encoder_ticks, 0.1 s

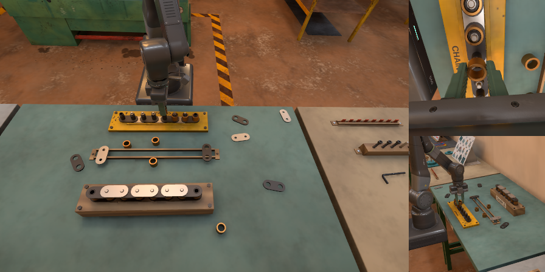R joints -21 12 127 0 42 -70, 307 24 77, 0 0 -100, 100 1 0, 26. Torso joints 441. Base. Camera 837 140 626, -60 5 -80, 2 100 5
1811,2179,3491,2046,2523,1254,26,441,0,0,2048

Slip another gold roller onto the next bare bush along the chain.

1810,2200,3500,2046,2492,1255,0,441,0,0,2048
